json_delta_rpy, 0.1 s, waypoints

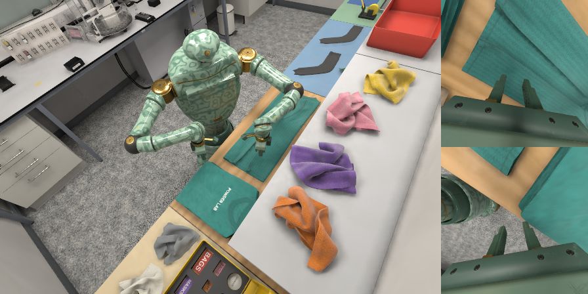R 389 -176 77, -1 0 -100, 98 -21 -1, 35. L 512 107 83, -1 1 -100, -80 60 1, 35. Base. Camera 1044 -221 1054, -55 12 -82, 39 91 -12

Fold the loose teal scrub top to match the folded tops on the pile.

{"right": {"position": {"x": 6.3, "y": 30.4, "z": -9.0}, "rotation": {"roll": 0.0, "pitch": 0.0, "yaw": -11.9}}, "left": {"position": {"x": 23.2, "y": -11.7, "z": -11.5}, "rotation": {"roll": -0.2, "pitch": -0.3, "yaw": -5.8}}, "base": {"forward": -0.1, "left": 0.0, "turn_left": 0.0}}
